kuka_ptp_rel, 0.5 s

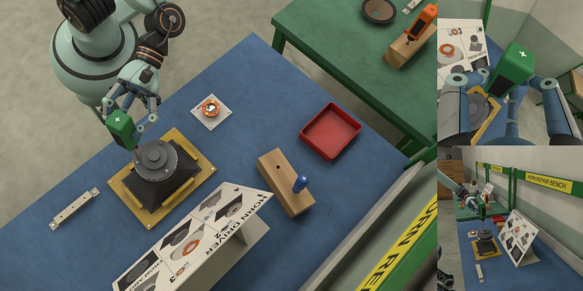R joints -6 -7 132 -86 66 -138, 380 -189 1196, 34 -88 -34, -93 -36 -3, 33, tips 0 -39 146, 11 14 142, -10 13 142. Torso joints 273. Base. Camera 769 -290 1909, -27 29 -92, 71 70 1

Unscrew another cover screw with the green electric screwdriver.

PTP_REL {A1 1.01, A2 0.54, A3 2.71, A4 -2.07, A5 -0.98, A6 3.55}
GRIP(18.1)
SET_index({index_x 0.9, index_y -0.9, index_z 0.0})
